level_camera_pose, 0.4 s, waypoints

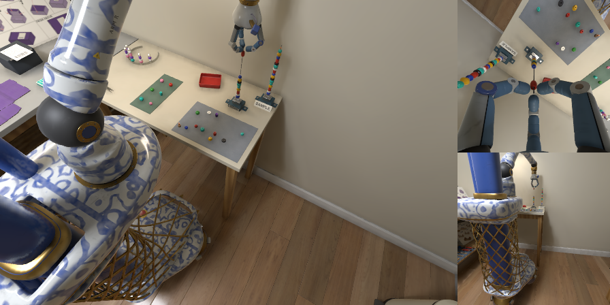R 75 435 701, 1 100 0, -95 1 31, 14, tips 0 -15 132, 13 7 132, -13 7 132. Base. Camera 1479, 5 84 54, 100 -6 0
R519609425501600500405501531014t500500500i500500500m500500500 B500500500

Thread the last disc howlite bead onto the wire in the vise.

R518603424500600500406500534020t500497500i503502500m498501500
